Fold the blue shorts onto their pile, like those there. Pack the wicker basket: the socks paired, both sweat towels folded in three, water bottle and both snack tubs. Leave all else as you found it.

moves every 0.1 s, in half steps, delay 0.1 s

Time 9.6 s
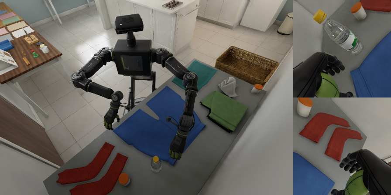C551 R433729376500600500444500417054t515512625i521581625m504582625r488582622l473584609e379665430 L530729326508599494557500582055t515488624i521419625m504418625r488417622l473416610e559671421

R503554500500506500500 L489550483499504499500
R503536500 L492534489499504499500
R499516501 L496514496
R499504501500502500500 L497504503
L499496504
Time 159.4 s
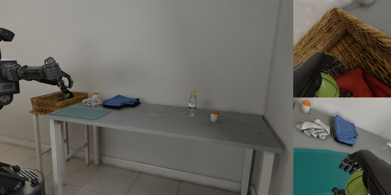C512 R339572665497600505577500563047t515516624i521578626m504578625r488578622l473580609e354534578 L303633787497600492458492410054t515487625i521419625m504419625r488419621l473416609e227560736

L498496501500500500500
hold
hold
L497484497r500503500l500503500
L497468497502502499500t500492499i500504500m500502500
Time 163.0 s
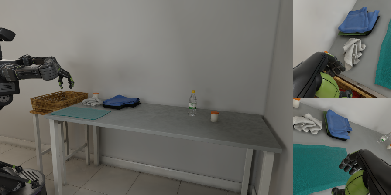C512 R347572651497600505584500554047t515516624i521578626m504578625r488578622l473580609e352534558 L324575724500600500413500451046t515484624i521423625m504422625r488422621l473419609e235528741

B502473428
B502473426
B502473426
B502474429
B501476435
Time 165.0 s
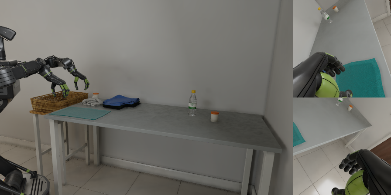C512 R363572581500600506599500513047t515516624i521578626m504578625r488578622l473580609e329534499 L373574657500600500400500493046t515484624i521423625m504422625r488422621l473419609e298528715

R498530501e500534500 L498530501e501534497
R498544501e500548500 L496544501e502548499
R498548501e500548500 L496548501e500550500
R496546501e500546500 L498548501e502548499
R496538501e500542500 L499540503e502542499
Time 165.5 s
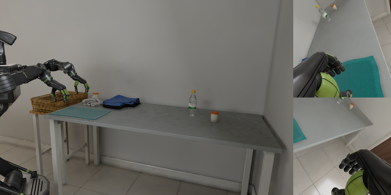C512 R363583581500600506599500513047t515516624i521578626m504578625r488578622l473580609e329545499 L373585657500600500400500493046t515484624i521423625m504422625r488422621l473419609e298539714

R498522501e501532502 L498522501e499528498
R498506501
L496498501
hold
hold
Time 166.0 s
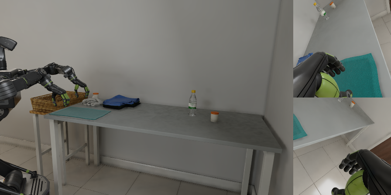C512 R363587581500600506599500513047t515516624i521578626m504578625r488578622l473580609e329549499 L373589657500600500400500493046t515484624i521423625m504422625r488422621l473419609e298542714

hold
R492498513 L489498512500502500500
R486498528500502500500 L479498524
R478500547500504500500 L466500539500504500500
R472500562500506500500 L456500553500506500500
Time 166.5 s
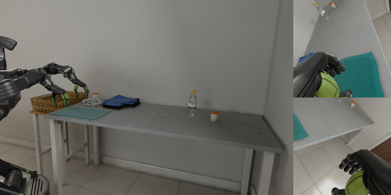C512 R361587585499600506599500512047t515516624i521578626m504578625r488578622l473580609e335548504 L371589660500600500400500494046t515484624i521423625m504422625r488422621l473419609e294543719

R466502575502506499500 L449502561500508500500
R462506582502506499500 L444504565500508500500
R460508583500506500500 L444506565500510500500e427508552
R460510581500508500500 L446508565500510500500e425506546
R458512582502508499500e542462619 L447510562500508500500
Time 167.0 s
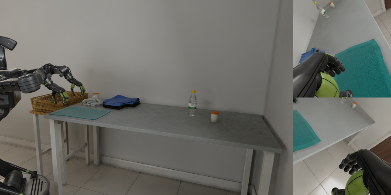C512 R352589605500600506600500506047t515516624i521578626m504578625r488578622l473580609e352543531 L357591677500600500400500502046t515484624i521423625m504422625r488422621l473419609e275545733

R455514580502506499500e525442618 L449512557500508500500
R456512576502506499500e508430618 L451510554500510500500
R455516574500506500500e502452620 L454512551500510500500
R457518573501506502500e494462614 L457514548501508502500
R457518573503506501500e487474612 L460514545501508502500
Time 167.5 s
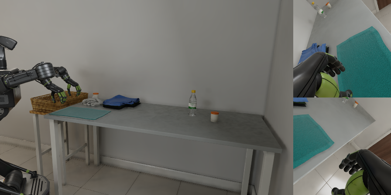C512 R340594626500600506600500499047t515516624i521578626m504578625r488578622l473580609e355529563 L345594692501600500401501511046t515484624i521423625m504422625r488422621l473419609e256549740

R456518570502508499500 L461514542500508500500
R453520568502508499500 L463516540502508499500
R453522566503506501500 L466520537502508499500
R453524566501506502500 L467524534503506501500
R454530564500506500500e473540591 L468528532503506501500
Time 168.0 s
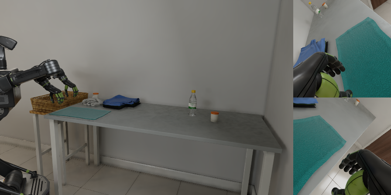C512 R330599643501600507600500493047t515516624i521578626m504578625r488578622l473580609e351530585 L336599702501600500402501517046t515484624i521423625m504422625r488422621l473419609e244552742

R451534563500506500500e476570586 L470532529502506499500
R451536561502506499500e470566580 L472536528502506499500
R451538561502506499500e462564576 L473538526502506499500
R455536555502504499500e464564563 L478536522502506499500
R460532545501504502500e463548553 L482532516502504499500
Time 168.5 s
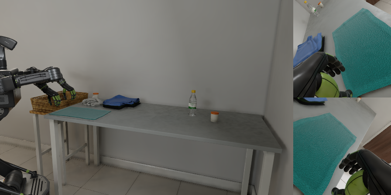C512 R315610662501600506599500487047t515516624i521578626m504578625r488578622l473580609e341548611 L327609712501600502403500523046t515484624i521423625m504422625r488422621l473419609e232555742

R471524533e470532537 L487524511503502501500
R480516522502502499500e480528523 L491516505503502501500
R490508508e486520515 L496506501
R496502499
L499496498
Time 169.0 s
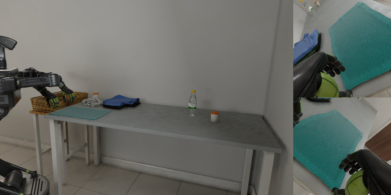C512 R310615669501600507599500485047t515516624i521578626m504578625r488578622l473580609e336554616 L325615714501600503403500525046t515484624i521423625m504422625r488422621l473419609e230556741

hold
R499498498
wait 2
R499498496 L501498496
hold
L501496496
hold
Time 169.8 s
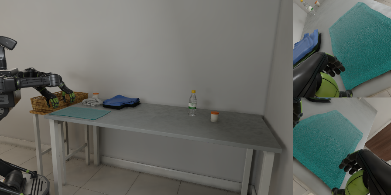C512 R310615669501600507599500485047t515516624i521578626m504578625r488578622l473580609e336554616 L325615714501600503403500525046t515484624i521423625m504422625r488422621l473419609e230556741

hold
R501502497 L499502496
R501508497 L501508497
R501514496e499516503 L503514497
R499518496e498528501 L504516499
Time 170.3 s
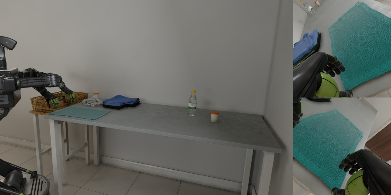C512 R310617669501600507599500485047t515516624i521578626m504578625r488578622l473580609e336555616 L326616714501600503403500525046t515484624i521423625m504422625r488422621l473419609e231557742

R501524496e499542498 L504522499
R501526497e501544496 L506524500
R501528497e497548497 L506528498
R501528497e496550495 L504526499
R501524496e496540495 L504522499
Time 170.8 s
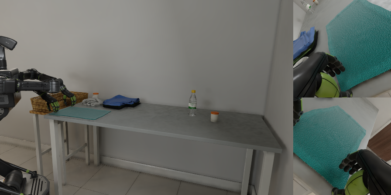C512 R310624669501600507599500485047t515516624i521578626m504578625r488578622l473580609e337567615 L327624714500600503403500525046t515484624i521423625m504422625r488422621l473419609e233558742

R501520496e497526497 L504518499
R501514497e497514499 L504514499
R499510498e496510501 L502510499
R499508498
R499508498i500501500 Li500498500
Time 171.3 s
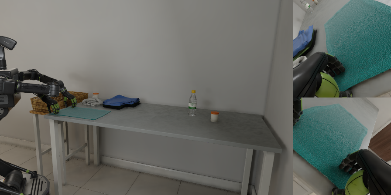C512 R311627669502600507599499485047t515516624i521577625m504578624r488578622l473580609e336571614 L328627714501600503403500525045t515484624i521424625m504423625r488422621l473419609e235559742

Rm500500502
Rr500501500 Lm500498500
Rt500505500i500495500m500497501r500495500l500496500 Lt500495500i500503500m500504500r500505500l500506500
R501508497m500496501 L501504497
R505508496t500505500i500495500r500495500l500496500e500518494 L504504499i500504500r500505500l500506500
R505508496t500504500i500495500m500496501r500495500l500496500e501522491 L506504498501500502500t500496500m500504500r500505500l500506500
R503508497t500504500i500495500m500497501r500495500l500496500e502516493 L505504496i500503500m500504500l500506500
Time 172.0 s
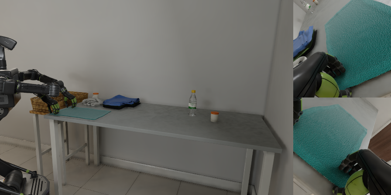C512 R312627668503600507599499485037t515521624i521572625m504573624r488573622l473576609e336573613 L329627714502600503403501525037t515479624i521427625m504427625r488427621l473426609e236559742

R503508497t500504500i500495500m500497501r500495500l500496500 L503504497t500497500i500503501m500504501r500504500l500505500
R503508497t500504500i500495500m500497501r500495500l500495500 L504504499t500496500m500504501r500504500l500505500
R505508496t500504500i500495500m500497501r500495500l500495500 L506504498i500502501m500504501r500504500l500505500
R505508496t500505500i500495500m500497501r500495500l500495500 L505504496t500496500i500503500m500505500r500504500l500504500
R505508496499500503500t500505500i500495500m500497501r500494500l500495500 L506506498t500496500i500503500m500505500r500504500l500504500
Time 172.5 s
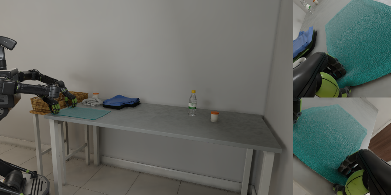C512 R313627668502600507599499485026t515525625i521566625m504567624r488566622l472569609e338573612 L331627714502600503403501526025t515474624i521434625m504434625r488434621l472435609e237559742

R503508497t500505500i500495500m500497501r500495500l500495500 L506506498t499496500i500503501m500505500r500504500l500504500
R503508497t500505500i500495500m500497501r500494500l500494500 L504504499t499496500i500502501m500504500r500504500l500504500
R505508496t500505500i500495500m500497501r500494500l500494500 L503504497t500495500i500502501m500504500r500504500l500504500
R505510496t500506500i500495500m499497501r500494500l500494500 L504506499t500495500i500503500m500504500r500504500l500504500
R505510496t500506499i500495500m499497501r500494499l500494500 L506506498t500495500i500503501m500504501r500504500l500504500
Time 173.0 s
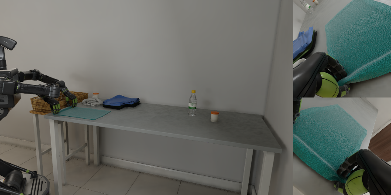C512 R315627668502600507599499485013t515531625i521558625m505560624r488557622l472560609e338572611 L333627713502600503403501525013t515469625i521441625m504441625r488440621l472441609e239560742

R505510496t500507499i500495500m500498501r500494499l500494500 L506506498t500494500i500503501m500504501r500504500l500504500
R505510496t500508499i500495500m500497501r500494500l501494500 L506506498t500493499i500503500m500505500r500504500l500505500
R505510496t500503499i500498500m500498501r500495500l501494500 L506506498t500492499i500504500m500505500r500505500l500505500
R505510496i500501500m500497501r500495500 L506506498t500497499i500504500m500505500r500505500l501505500
Rm500497501 Li500504500m500505500r500505500l501504500
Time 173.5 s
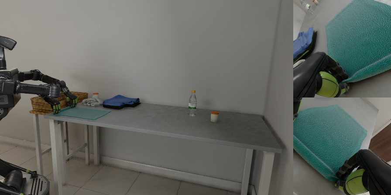C512 R317627668502600507599499485006t515532625i521552625m504554624r488549622l473551610e339572610 L334627713501600503403501525005t515467626i521447625m504447626r488447622l472448609e241560742

Rm500497501 Li500505500m500506500r500505500
Rt501511497i500497499m500501500r500501500l500501500 Lt500493498i500501499m500501499r500504500
R499510498t503526490i499489495m500497498 Lt502476493i500507497m500504497
Rt505539481i498482491m500493496 Lt504460484i499515493m501508495
Rt506542478i498480490m500492496 Lt506451475i498520489m501512494
